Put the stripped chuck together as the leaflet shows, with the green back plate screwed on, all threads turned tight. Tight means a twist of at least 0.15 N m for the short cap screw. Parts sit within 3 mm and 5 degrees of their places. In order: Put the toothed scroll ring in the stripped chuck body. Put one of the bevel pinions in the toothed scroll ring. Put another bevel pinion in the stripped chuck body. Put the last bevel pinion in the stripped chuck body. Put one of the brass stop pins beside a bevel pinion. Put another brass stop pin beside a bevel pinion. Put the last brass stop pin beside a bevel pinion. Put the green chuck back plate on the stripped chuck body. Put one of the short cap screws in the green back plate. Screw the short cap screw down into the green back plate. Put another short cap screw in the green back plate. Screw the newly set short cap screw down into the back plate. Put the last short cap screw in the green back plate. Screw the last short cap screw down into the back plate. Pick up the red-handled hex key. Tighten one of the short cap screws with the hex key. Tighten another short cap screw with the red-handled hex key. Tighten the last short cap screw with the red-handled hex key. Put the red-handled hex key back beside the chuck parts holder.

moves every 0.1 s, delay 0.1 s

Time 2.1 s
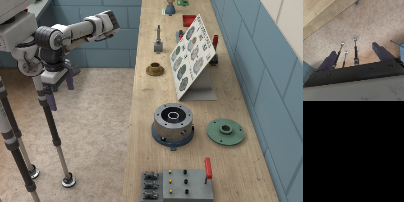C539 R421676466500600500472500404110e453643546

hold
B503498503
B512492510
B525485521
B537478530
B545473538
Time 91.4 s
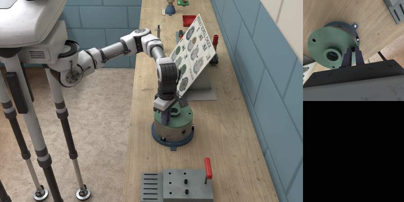C539 R512716481500600500435500424012e488671567

R500501500500532500500
R499501500500516500500
R499501500500505500500
R500501500
hold
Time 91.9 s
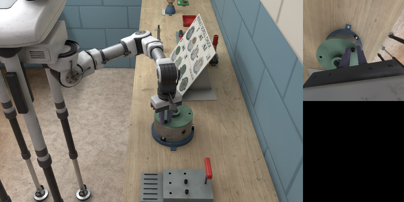C539 R512717481500600500410500456021e489674566

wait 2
R500500500500489500500
R500500500500475500500
R500500500500459500500
R500500500500447500500
R500499501500441499500
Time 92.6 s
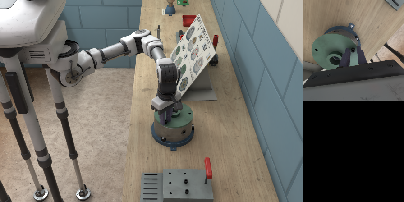C539 R512717481500600500431500428021e489672566

R501499500500439499500
R500500500500439500500
R500500500500440500500
R500500500500440499500
R500500500499439499500
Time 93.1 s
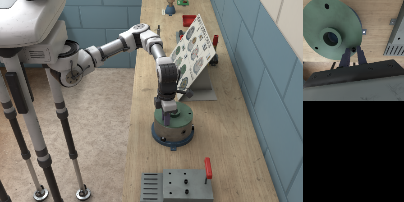C539 R512717481500600500533500406021e487665567

R500500500499439499500
R500499500500440500500
R500500500500440500500e497487499
R500500500500439499500
R501500500500439499500
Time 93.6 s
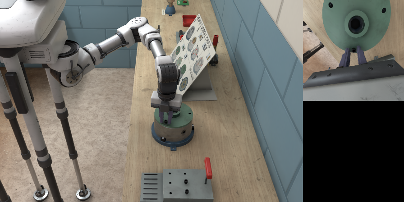C539 R512717481500600500599500489021e485658567

R500499500499439499500
R500500500499439499500
R500500500499440500500e500500500
R500500500500440500500e502504500
R500500500500439500500e500499499
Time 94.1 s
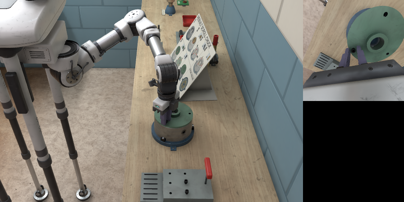C539 R512717481500600500553500585021e484651566

R500500500500439499500e500501500
R500500500500440499500
R500500500500440500500e501502501
R500500500500439500500e501503501
R500500500500439499500
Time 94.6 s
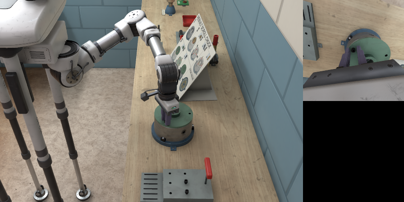C539 R512717481500600500447499585021e484651566

R500500500500441499479
R500499500500453499500e496487498
R500500500499467500500
R501500500499483500500
R501500500500494500500
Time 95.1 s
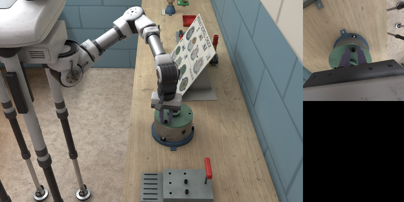C539 R512717481500600500400500509021e482647565

R500500500
hold
hold
hold
R500500500500512500500
R500500500500525500500
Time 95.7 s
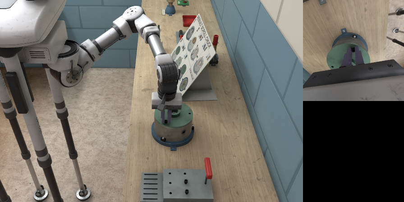C539 R512717481500600500400500506011e482646565

R500500500500541500500
R500500500500553501500
R500500500501559501500
R499500500500560500500
R499500500500561501500e505520503
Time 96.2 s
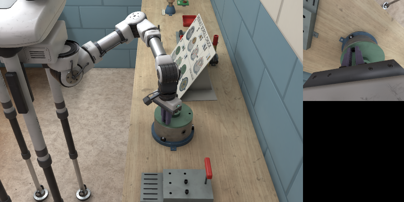C539 R513717481500600500440500580011e484652566

R499500500500561501500
R499501500500561501500
R499501501501560501500
R499501501501560501500
R499501501501561501500
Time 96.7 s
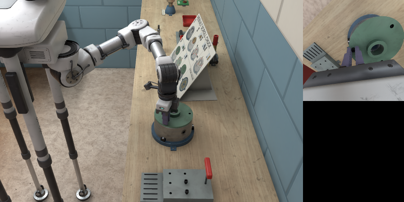C539 R513717480500600500546500589011e486661567

R499501501500561501500
R499501501500561501500
R499501501501561501500
R499501501501561501500
R499501501501560501500e503514499
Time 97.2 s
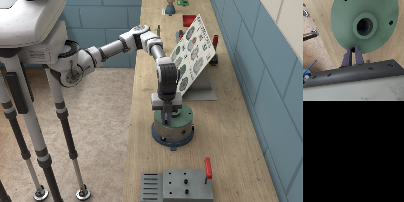C539 R513717480500600500600499497011e488668567

R499501501500560501500e501508500
R499501501500561501500e498494502
R500501501501561501500
R500501501501560500500
R500501501500560500500
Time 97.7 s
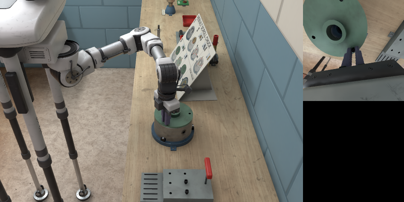C539 R512717480500600499531499405011e488671567

R500501501500561501500e499497501
R500501501501561501500e499491500
R500501501501561500500
R500501500500558500510
R500501500500547500500
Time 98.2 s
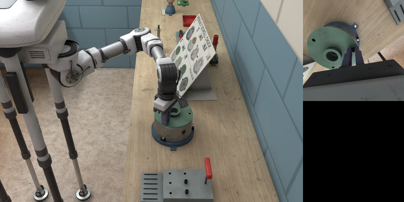C539 R512717481500600499436500423011e488670567

R499501500501533500500
R500501500501518500500
hold
hold
hold
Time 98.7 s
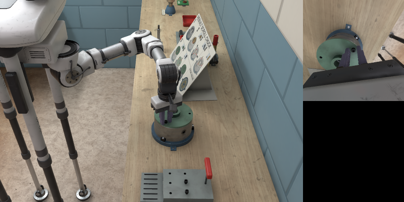C539 R512717481500600500410500456021e489673566

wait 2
R500500500500488500500
R500500500500475500500
R500500500500459500500
R500499500500447499500
R500499500500441499500
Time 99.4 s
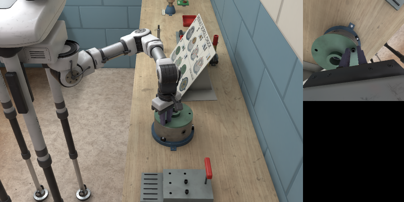C539 R512717481500600500431500428021e488671566

R500500500500439500500
R500500500499439500500
R500500500499440499500
R500500500500440499500
R500500500500439500500
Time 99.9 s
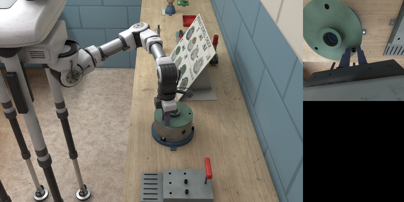C539 R512717481500600499533499406021e487664567

R500500500500439500500
R500500501500439499500
R500500500500439499500
R500499500499440499500
R500500500499440499500
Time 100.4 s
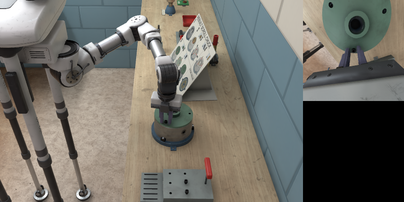C539 R512717481500600500600500501021e484654566

R501500500500439500500e496486498
R500500500500439500500e500499499
R500500500500440499500e501503501
R500500500500440499500
R500500500499439500500e500501500
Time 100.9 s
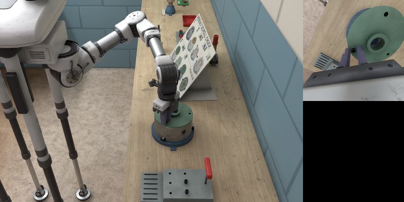C539 R512717481500600501543499590021e484650566

R500500500499439500500e500502501
R500500500500439499500e501503501
R500499500500439499500e500500500
R500500500500440500500
R500500500500440500500e501502500
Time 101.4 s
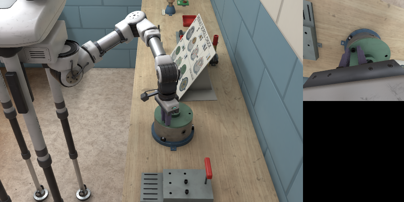C539 R512717481500600500437500578021e483650566

R500500500500442499479e501503500
R500500500500453500500
R500500500500466500500
R500500500500482500500
R500500500
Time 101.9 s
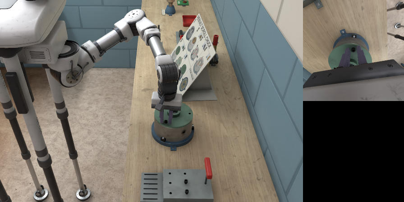C539 R512717481500600500400500505015e483649565

hold
R500500500500500500500
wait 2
R500500500500512500500
R500500500500526500500
R500500500500541500500
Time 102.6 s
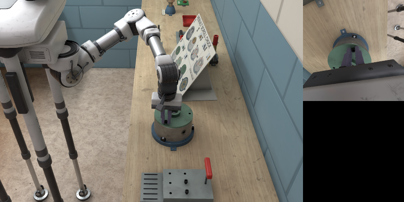C539 R512717481500600500401500515012e483649565

R500500500500553501500e506520503
R500500500500559501500
R499500500500561501500
R499501500500561500500
R499501500500561501500
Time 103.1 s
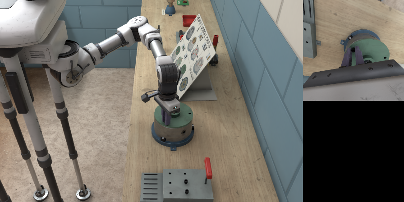C539 R513717481500600500460500592012e485658567

R499501501501560501500
R499501501501560501500
R499501501501561501500
R499501501500561501500
R499501501500561501500e503515499
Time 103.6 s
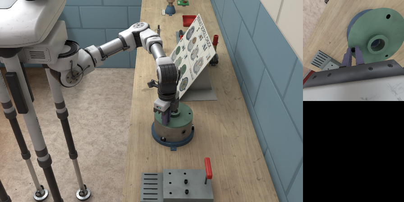C539 R513717480501600500573500568012e487666567

R499501501501561501500
R499501501501561501500
R499501501501560501500
R499501501500560501500e500504501
R499501501500561501500e499495500
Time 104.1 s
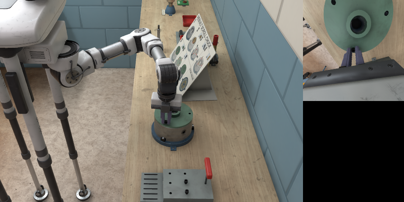C539 R513717480501600500597499475012e488671567

R499501501501561501500
R499501501501561501500
R500501501501561501500
R500501501500560501500e499494500
R500501501500560501500
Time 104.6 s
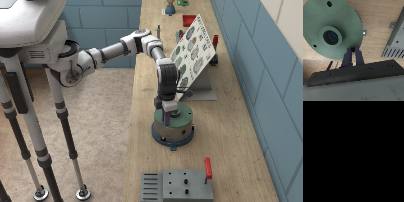C539 R512717481500600499519499402012e488672566

R500501501501561500500e500499500
R500501501501561500500
R499501500500558500510
R499501500500547501509
R499501500501534501500
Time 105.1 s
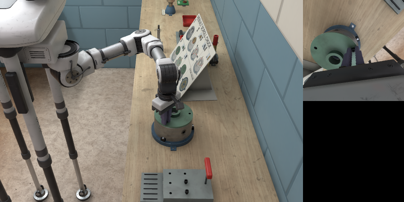C539 R513717481500600499422500437012e488672567

R499501500501518500500
R500501500500506500500
hold
R500500500
hold
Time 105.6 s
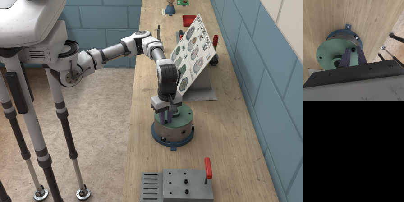C539 R512717481500600500410500456021e489674566

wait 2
R500500500500489500500
R500500500500475500500
R500500500500459500500
R500500500500447499500
R500500500500441499500
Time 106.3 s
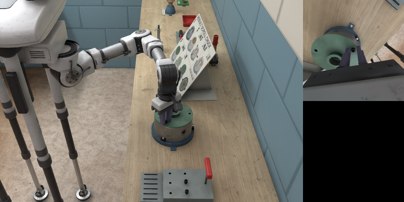C539 R512717481500600500438500422021e488671567

R500500500500439499500
R500500500500439500500
R500499500499439500500
R501499500499439499500e498492500
R500500500500440499500
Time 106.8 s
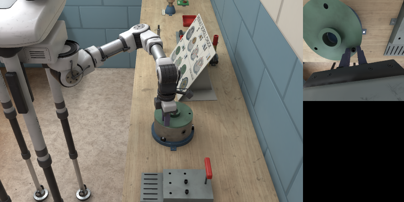C539 R512717481500600500533500406021e487666567

R500501500500440500500
R500500500500439500500
R500499500500439499500
R500499500500439499500
R500500500499440499500
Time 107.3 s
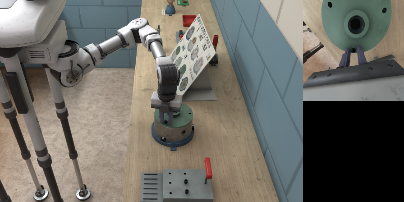C539 R512717481500600500599500489021e486659567

R501500500499440499500
R500500501500439500500
R500499500500439500500e497489498
R500500500500439499500e500501500
R500500500500440499500
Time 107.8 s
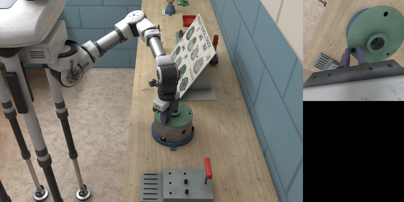C539 R512717481500600500553500585021e484651566

R500500500499440499500e501503500
R500500500499439499500e501503501
R500501500499439500500e499498500
R500500500500439500500e500501501
R500499500500440500500
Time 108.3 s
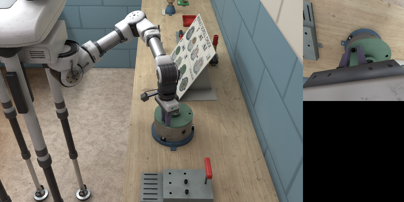C539 R512717481500600500447500585021e484651566

R500500500500442500479e498491498
R500500501500452500500
R500500500500466500500
R500500500500483500500
hold
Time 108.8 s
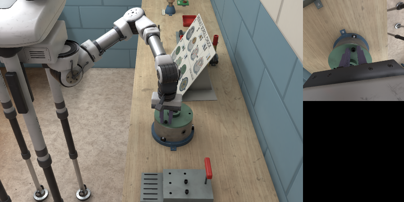C539 R512717481499600500400499509020e482647565

R500500500500499500500
hold
hold
hold
R500500500500512500500
R500500500500525500500
